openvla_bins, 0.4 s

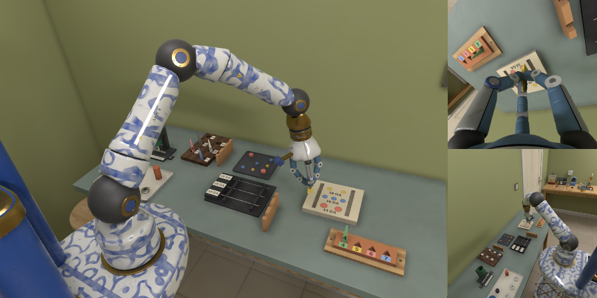R 253 95 962, 26 87 42, 0 -44 90, 0, tips 0 -6 146, 8 5 146, -8 5 146. Base. Camera 1589, -10 -82 -56

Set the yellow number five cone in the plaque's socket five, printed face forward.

172 160 74 135 176 163 0 128 128 128 129 127 128 128 128 129 128 128 128
